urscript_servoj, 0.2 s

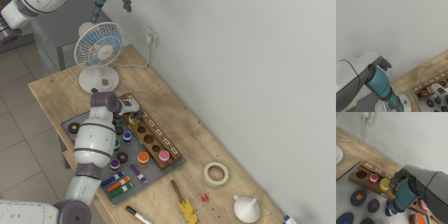R joints 58 24 -52 89 22 -81 51, 796 -69 105, 1 0 -100, 100 -8 1, 41, tips 21 28 153, 34 89 154, 9 89 154. L joints 91 15 -35 79 37 -110 32, 817 91 581, 0 0 -100, -100 0 0, 119, tips 21 14 152, 30 -130 154, 6 -130 154. Torso joints 561. Base. Camera 283 -814 1371, 44 43 -79, 80 -60 12
servoj([1.0063, 0.4153, -0.9033, 1.5554, 0.3890, -1.4113, 0.8846]) # right
rq_move(167) # right
set_thumb([0.021, 0.028, 0.153]) # right
set_index([0.034, 0.089, 0.154]) # right
set_middle([0.009, 0.089, 0.154]) # right
servoj([1.5864, 0.2670, -0.6106, 1.3769, 0.6426, -1.9166, 0.5524]) # left
rq_move(0) # left
set_thumb([0.021, 0.014, 0.152]) # left
set_index([0.030, -0.130, 0.154]) # left
set_middle([0.006, -0.130, 0.154]) # left
set_torso([0.561])
set_base([0.000, 0.000, 0.0000])

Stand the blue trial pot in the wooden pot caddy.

servoj([0.9621, 0.4777, -0.8789, 1.6297, 0.3949, -1.4313, 0.9016]) # right
set_base([0.000, 0.000, 0.0003])
